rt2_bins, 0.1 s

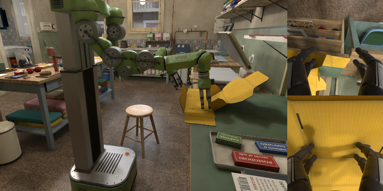R 696 -73 839, 15 0 -99, 3 100 1, 107, tips 18 -61 146, 18 61 146, -18 60 147, -18 -61 147. L 539 183 860, 50 -11 -86, 2 99 -11, 105, tips 19 61 147, 18 -61 147, -18 -61 147, -18 60 147. Base. Camera 558 -1094 1218, -20 92 -33, 98 21 0

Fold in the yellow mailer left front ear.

0 128 128 128 128 128 128 69 128 128 128 128 128 128 128 128 128 128 128 128 128 128 128 128 128 128 41 128 128 128 128 128 128 128 128 128 128 128 128 128 128 128
